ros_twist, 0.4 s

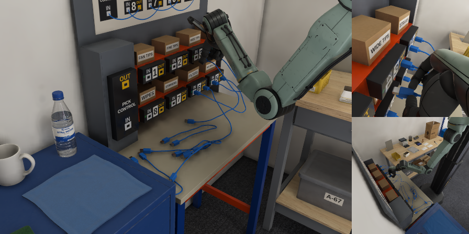R 682 -174 250, 40 6 -91, 12 -99 -1, 2, tips 19 40 128, 25 70 131, 8 54 75, -14 52 67. Base. Camera -176 830 714, 63 -61 -48, -69 -72 2

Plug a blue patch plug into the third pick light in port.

twist: {linear: {x: 0.003, y: -0.001, z: 0.002}, angular: {x: -0.01, y: 0.00, z: -0.04}}
gripper: {position: 0.000}
thumb: {thumb_x: 0.000, thumb_y: 0.000, thumb_z: 0.000}
index: {index_x: 0.000, index_y: 0.000, index_z: 0.000}
middle: {middle_x: 0.000, middle_y: 0.000, middle_z: 0.000}
ring: {ring_x: 0.000, ring_y: 0.000, ring_z: 0.000}
cmd_vel: {linear: {x: 0.000, y: 0.000}, angular: {z: 0.000}}
